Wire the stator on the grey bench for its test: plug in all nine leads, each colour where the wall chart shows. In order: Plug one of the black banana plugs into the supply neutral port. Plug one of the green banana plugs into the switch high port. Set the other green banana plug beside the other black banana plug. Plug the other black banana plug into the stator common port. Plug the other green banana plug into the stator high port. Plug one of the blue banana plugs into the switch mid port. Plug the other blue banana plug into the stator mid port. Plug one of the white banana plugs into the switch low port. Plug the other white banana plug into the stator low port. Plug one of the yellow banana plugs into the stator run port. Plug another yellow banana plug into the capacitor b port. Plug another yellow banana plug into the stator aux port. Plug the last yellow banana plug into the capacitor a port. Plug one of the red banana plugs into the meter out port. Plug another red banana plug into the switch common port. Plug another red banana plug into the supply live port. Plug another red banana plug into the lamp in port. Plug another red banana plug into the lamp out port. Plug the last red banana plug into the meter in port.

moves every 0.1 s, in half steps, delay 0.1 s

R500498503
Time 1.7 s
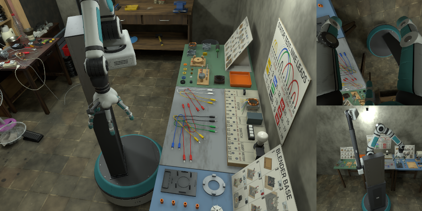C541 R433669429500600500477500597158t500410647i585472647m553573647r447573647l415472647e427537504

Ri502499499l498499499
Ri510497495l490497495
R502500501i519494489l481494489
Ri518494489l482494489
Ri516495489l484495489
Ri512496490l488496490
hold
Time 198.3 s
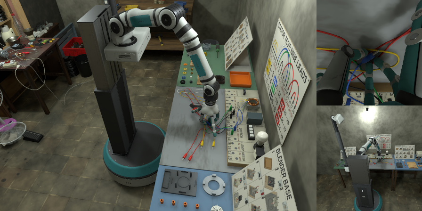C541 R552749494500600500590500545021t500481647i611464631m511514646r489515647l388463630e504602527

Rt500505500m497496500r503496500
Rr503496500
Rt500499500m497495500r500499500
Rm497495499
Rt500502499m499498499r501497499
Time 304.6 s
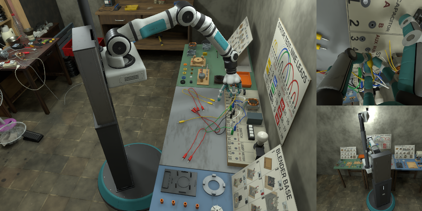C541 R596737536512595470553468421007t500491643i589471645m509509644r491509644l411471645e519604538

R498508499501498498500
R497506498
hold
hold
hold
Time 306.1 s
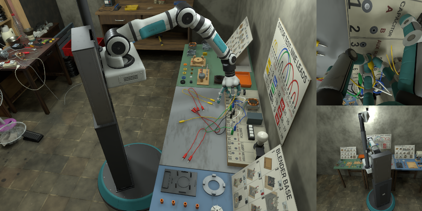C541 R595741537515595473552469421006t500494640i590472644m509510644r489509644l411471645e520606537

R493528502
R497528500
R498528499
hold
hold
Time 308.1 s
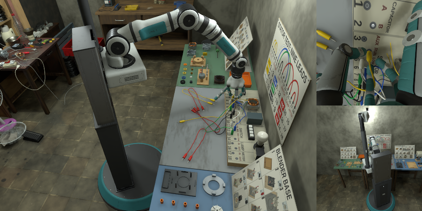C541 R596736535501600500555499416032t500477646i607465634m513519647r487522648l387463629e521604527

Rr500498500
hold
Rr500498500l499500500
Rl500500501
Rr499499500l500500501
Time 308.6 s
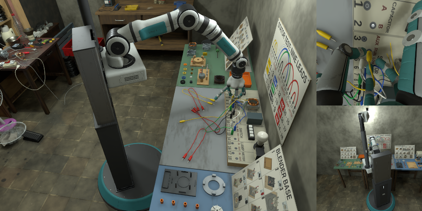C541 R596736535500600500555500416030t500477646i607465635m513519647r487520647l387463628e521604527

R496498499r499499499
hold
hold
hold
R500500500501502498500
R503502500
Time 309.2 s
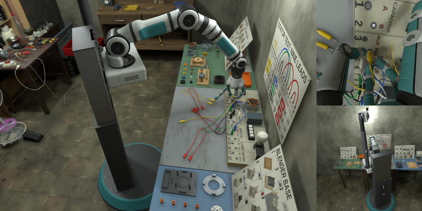C541 R596736535500600500554500416029t500477646i607465635m513519647r487518646l388464630e521604527

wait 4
Rr500500501
hold
hold
Rr501500500
Rt500501500i506498494m499499500r502498499
Rt500504500m497496500r504495499
hold
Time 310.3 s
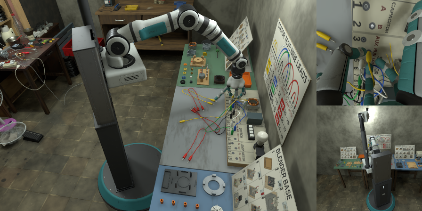C541 R596737535500600500554500416028t500478646i607465634m513518647r487518647l388464630e521605527

Rt500504500m497496500r503496500
Rt500505500m497495500r503496500
Rr503496500
Rt500505500m497495500r503496500
Rt500505500m497495500r503496500
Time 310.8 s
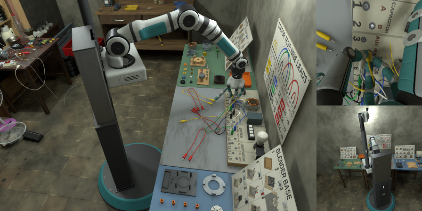C541 R596737535500600500554500416014t500485646i608465633m509512647r492511647l388464630e521605527

Rt500505500m497495500r503496500
Rt500499500r500499500
Rt500509495i503499497m494493495r505492495
Rt500518490i501500499m490487490r510486490l503501502
Rt500524485i498501502m487483486r514482486l506502505
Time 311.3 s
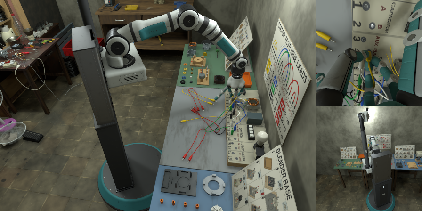C541 R596737535500600500554500416008t500486647i608465633m507509647r493509647l388464630e521604527

Ri495502504l508502506
Ri495502504l506502504
Ri495501503l503501502
Ri495501503
Ri495501503l498499499
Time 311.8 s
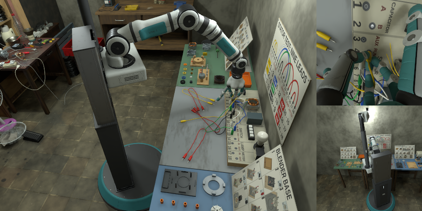C541 R596737535500600500554500416006t500488647i601467639m506508647r494509647l402468641e521605527

R498500499i494502504
R498504499
R497506500
R494508501
R497510500
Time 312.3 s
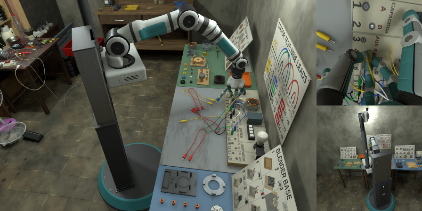C541 R596737535501600500554500416006t500488647i595469643m506508647r494509647l400467640e521605527

R498512499
R497514498
R498516496
R495518496
R494520498
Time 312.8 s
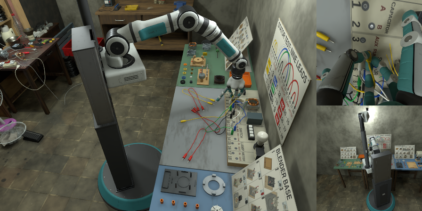C541 R597738535501600500554500416006t500488647i594469643m506508647r494509647l400467640e522606527

R494522498
R497516500
R497518500
hold
hold
R498508499t500520487i501500499m489485488r511485488
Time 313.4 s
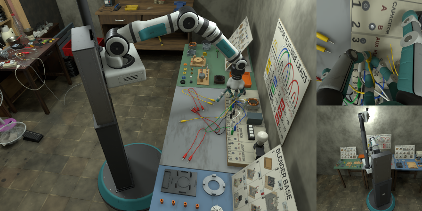C541 R596739535501600500554500416006t500488647i594469643m506508647r494509647l400467640e522607527

R498502499t500509493i508498495m495494494r505493494l495499496
R500500500t500496498i514496490m503505498r497505498l490497492
Rt500490500i515495489m507510500r493509500l491497493
R498496499t500489501i512496490m508511501r493510501l492497493
R497490498m506508501r493510501l495498495
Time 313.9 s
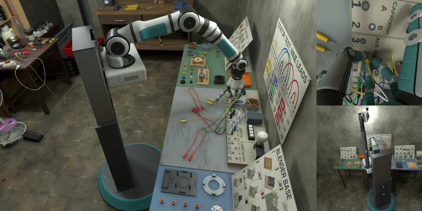C541 R597739535500600500554500416013t500485645i606466636m508511645r491511645l393465634e522607527

R500482497t500497501m502503501r495508501
R500476497499500502500i503499497l496499496
R498470499497500508500t500501500i503499497l497499498
R498464499492500514500
R498458499487500520500r500501501l497499497
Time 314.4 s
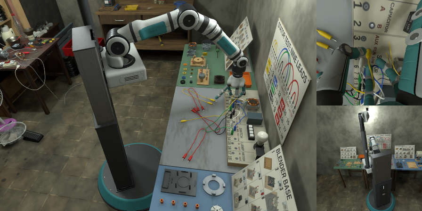C541 R596734535498600499554500416032t500477647i611464631m513519647r484521646l390464632e521604527

R495454496484500523500
R489452494483500525500r502498500
R486450492486500522500r503496500
R485448491492500514500r502497499
R483450489498498506500t500498500m501501500r500499500
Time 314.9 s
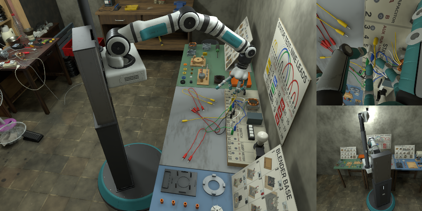C541 R594722534478597486554500416031t500477647i612464630m513519647r485521647l387463629e522608530

R469472484503492502500t500497500m502502500r498502500
R453496479506484502500r498502500
R437506474509476502500
R423508468512470501500m501501500
R408510462513464500500
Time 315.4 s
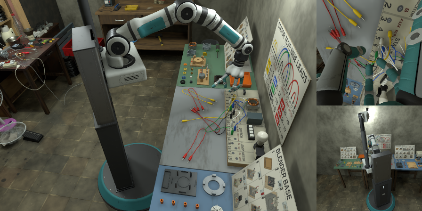C541 R584716529477596486563504423035t500474647i612464630m515520647r485521647l387463629e518594527

R399512457514458501500
R393514455514456501500
R390514455514456501500
R390514455514456501500
R390514455513456500500
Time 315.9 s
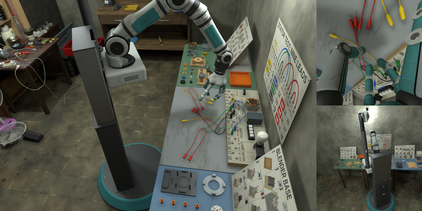C541 R557720518481598491588512454036t500474647i612464630m515521647r485521647l387463629e509576521

R392514454513456500500
R392516454513454500500
R399528457511454499500
R411540464507458498500
R434552474506464499500
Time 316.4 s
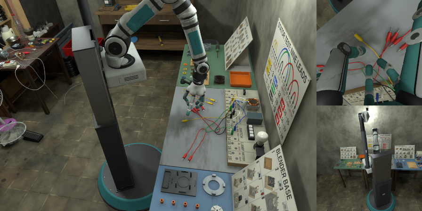C541 R528726506486599496599514497036t500474647i612464630m515521647r485521647l387463629e502568512

R455556483506470499500
R470550487506484499500
R477540490
R486522495501502498500
hold
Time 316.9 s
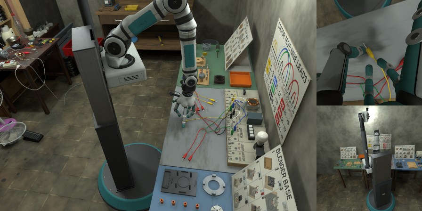C541 R516740502487599498597513519036t500474647i612464630m515521647r485521647l387463629e508577505

hold
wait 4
R500500500
hold
hold
hold
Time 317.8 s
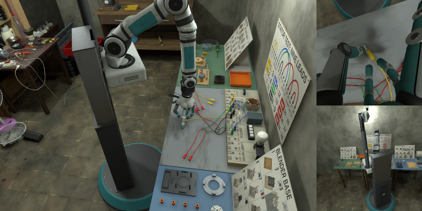C541 R516741502488599498598512518036t500474647i612464630m515521647r485521647l387463629e509578505

R504512495500504500500
R511528493499508502500
R506534495
R501530498
R500522500
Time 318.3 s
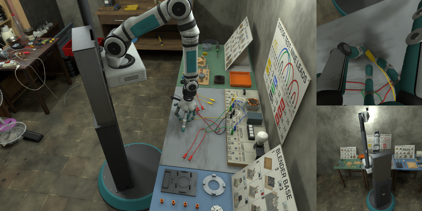C541 R517747501487599498598513514036t500474647i612464630m515521647r485521647l387463629e512583504

R503516500t500502500i501500499m498498500r501498500
R503510500t500506500m497496500r503496500
R500506500
R496506499t500501499m499501500r501500500
R493506499t500501498i499500500m499500499r501500499l504501504
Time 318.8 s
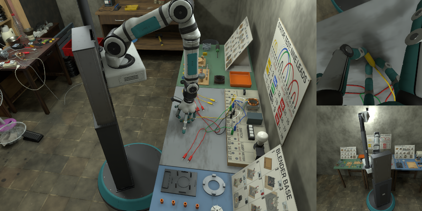C541 R518749501487599498598513514027t500478647i611464631m513517646r487517646l387463629e514586504

Rt500501498i498500502l506502505
R493504499t500504499i498500502m498498500r502498500l506502505
R491502498i499500501
R491502498l505502504
hold
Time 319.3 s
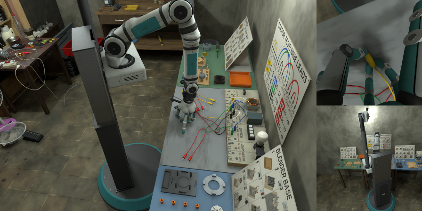C541 R518749501488599498598513514024t500480646i608465634m512517646r488516646l393465634e514586504

R493502499500500503500i499501501l505502504
R496502499499500514500
R498500499498500526500
R502500501495500532500
R502500501495500532500m499500500
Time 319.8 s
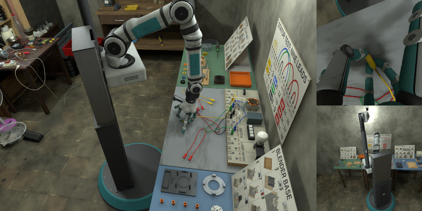C541 R518749501475597497596525514022t500481645i607466635m511515645r489515645l398467638e515588505

R500500500495500532500
R500498500495500532500
R499498502497500520500
Rr501501500
Rt500502499
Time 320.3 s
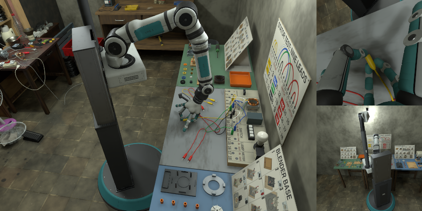C541 R518749501454588493587547513021t500481645i607466635m511515645r488514645l399467638e518595508

hold
R498500499500500503500t500501500
R503500500496498515500r501500500
R504500501492496529500t500499500r499500500
R506500502493500535500t500499500m500501500
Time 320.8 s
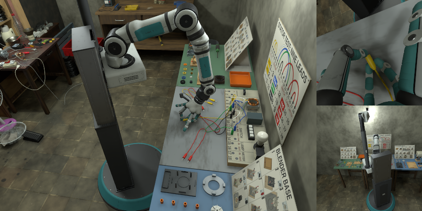C541 R518748501447584491583554513021t500482646i607466635m511515645r489515645l399467638e519597509

R507500501496504538500
R506500499496502538500
R504500501496500535500
R500500500497500520500r500502501
R496502499498500509500m501503501
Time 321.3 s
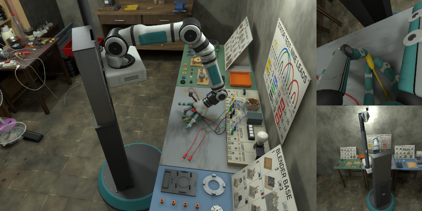C541 R520748501423563489562578509020t500481646i607466635m511513644r488513645l399467638e524615511

Rr500504501
R496502499m501504502
Rt500500501i506498494r500504502l489496491
Rt500503501m499500502r502501502
Rr502500502
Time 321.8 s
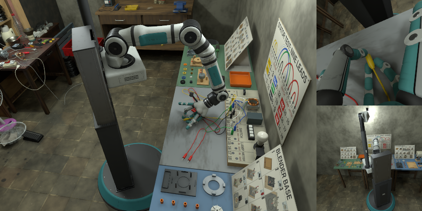C541 R520747501422562489561579509021t500481646i608465633m511514645r488513645l394466635e524617511

Rt500504500m498499501r503499501
Rt500502498i501499499m499501499r502501499l499500499
Rt500507495i497501503m496497496r505496496l502501502
Rt500513492i495501504m493492493r508492493l505502505
Rt500516490i494502505m491489492r510489491l506502505
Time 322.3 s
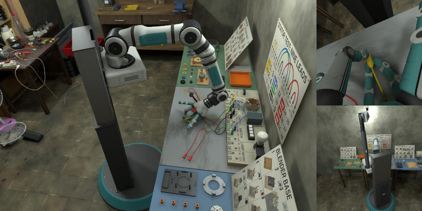C541 R519748501422561489561579509012t500487644i611464630m509511644r491511644l389464631e524617511

Rt500513492i494502505l506502505
Ri494502505m492490493r509489492l507502505
Rt500512492i494502505l504501503
Rt500510494i494502504m493493495r507492494
R500496500t500509495i494502504m494494496r506493495
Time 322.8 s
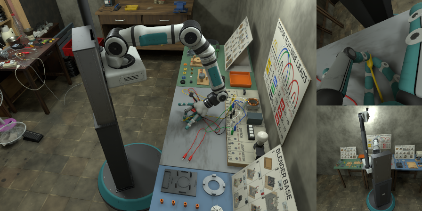C541 R519748501422561489560579509008t500489643i603467638m508509643r492510644l401468641e524618511

R503482502t500510494i493502504m493493495r507492494l499500499
R506464505i493502504
R511444509501500498500t500511493i493502504m492492494r508491494
R511432511502500497500i493502504
R513422513508496486500
